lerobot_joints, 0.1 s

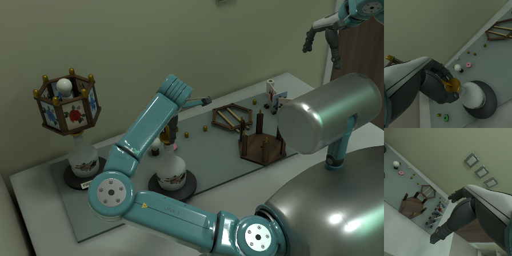R joints 165 41 -77 98 106 -111 62, 458 -190 383, 0 0 -100, 100 0 0, 96, tips 15 -12 123, 21 106 124, 4 106 125. L joints 142 54 -85 112 85 -91 57, 572 235 213, 0 1 -100, -100 0 0, 37, tips 15 -18 124, 24 -71 126, 6 -70 125. Torso joints 72. Base. Camera -288 578 927, 72 -35 -60, -47 -88 -5
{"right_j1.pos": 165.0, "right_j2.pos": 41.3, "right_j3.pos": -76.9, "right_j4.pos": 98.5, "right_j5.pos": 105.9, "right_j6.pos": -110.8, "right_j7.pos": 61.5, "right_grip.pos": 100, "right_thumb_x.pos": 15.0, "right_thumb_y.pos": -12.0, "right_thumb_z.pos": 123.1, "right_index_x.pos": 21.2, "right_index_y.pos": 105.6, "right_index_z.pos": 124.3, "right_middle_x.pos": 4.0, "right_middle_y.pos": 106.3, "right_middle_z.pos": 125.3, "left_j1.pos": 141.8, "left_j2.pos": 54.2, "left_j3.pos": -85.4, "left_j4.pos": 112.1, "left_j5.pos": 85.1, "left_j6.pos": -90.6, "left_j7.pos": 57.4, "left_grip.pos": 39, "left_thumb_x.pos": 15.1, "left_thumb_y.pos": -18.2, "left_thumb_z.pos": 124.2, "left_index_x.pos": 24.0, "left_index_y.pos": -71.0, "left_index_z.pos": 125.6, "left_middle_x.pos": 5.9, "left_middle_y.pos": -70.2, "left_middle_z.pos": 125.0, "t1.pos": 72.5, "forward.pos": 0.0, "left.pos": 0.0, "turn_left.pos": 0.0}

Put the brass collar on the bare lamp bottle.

{"right_j1.pos": 165.0, "right_j2.pos": 41.3, "right_j3.pos": -76.9, "right_j4.pos": 98.5, "right_j5.pos": 105.9, "right_j6.pos": -110.8, "right_j7.pos": 61.5, "right_grip.pos": 100, "right_thumb_x.pos": 15.0, "right_thumb_y.pos": -12.0, "right_thumb_z.pos": 123.1, "right_index_x.pos": 21.2, "right_index_y.pos": 105.6, "right_index_z.pos": 124.3, "right_middle_x.pos": 4.0, "right_middle_y.pos": 106.3, "right_middle_z.pos": 125.3, "left_j1.pos": 140.3, "left_j2.pos": 55.1, "left_j3.pos": -85.8, "left_j4.pos": 114.1, "left_j5.pos": 83.7, "left_j6.pos": -89.5, "left_j7.pos": 58.5, "left_grip.pos": 24, "left_thumb_x.pos": 15.1, "left_thumb_y.pos": -33.3, "left_thumb_z.pos": 121.2, "left_index_x.pos": 22.9, "left_index_y.pos": -62.8, "left_index_z.pos": 123.7, "left_middle_x.pos": 5.6, "left_middle_y.pos": -64.5, "left_middle_z.pos": 123.6, "t1.pos": 72.5, "forward.pos": 0.0, "left.pos": 0.0, "turn_left.pos": 0.0}
